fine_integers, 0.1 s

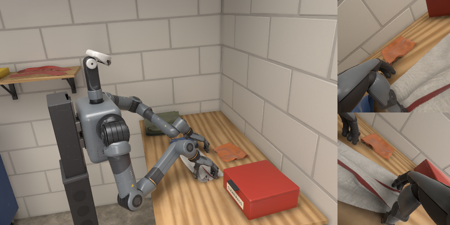R 504 -201 16, 1 1 -100, 97 -23 0, 77, tips 17 -2 123, 27 90 125, 6 94 124, -16 88 121. L 607 17 15, 2 -3 -100, -98 19 -3, 89, tips 17 14 120, 28 -92 125, 6 -91 124, -17 -92 121. Base. Camera -120 -1192 844, 38 85 -37, 90 -43 -6
50429,-20129,1623,-24543,-19516,-228,7709,1711,-174,12323,2748,8978,12497,560,9391,12386,-1629,8818,12093,60748,1735,1485,19943,-24247,539,8857,1745,1372,11969,2769,-9185,12461,560,-9085,12398,-1660,-9168,12114,0,0,0

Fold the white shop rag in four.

50818,-20258,1410,-24499,-19471,-150,6566,1711,1226,12423,2748,8478,12497,560,8991,12486,-1629,8718,12093,61200,1686,1371,19926,-24236,539,7493,1644,-228,12269,2785,-9245,12514,560,-9237,12418,-1705,-9187,12114,2,0,1
